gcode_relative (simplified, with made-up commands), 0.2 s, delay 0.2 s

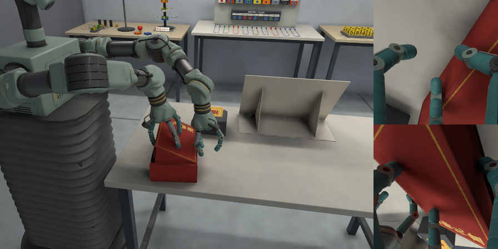R 516 -20 898, 26 5 -96, -63 76 -13, 99, tips 0 -56 148, 57 33 150, -45 23 147. L 645 10 853, 15 -9 -98, -38 -93 3, 56, tips 0 36 147, 32 -18 147, -31 -17 147. Base. Camera 761 -867 1469, -19 84 -50, 98 22 1

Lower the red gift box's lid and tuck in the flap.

T1 G91 G1 X-2.0 Y-0.6 Z-1.5 A-0.2 B1.3 C-0.1 S67.6
T1 M100 (thumb) 0.0 5.7 -1.2
T1 M100 (index) -5.4 -3.3 -1.2
T1 M100 (middle) 5.2 -3.7 -1.4
T2 G91 G1 X0.0 Y0.0 Z0.0 A0.0 B0.0 C0.0 S57.0
T2 M100 (middle) 0.6 -1.3 -0.1
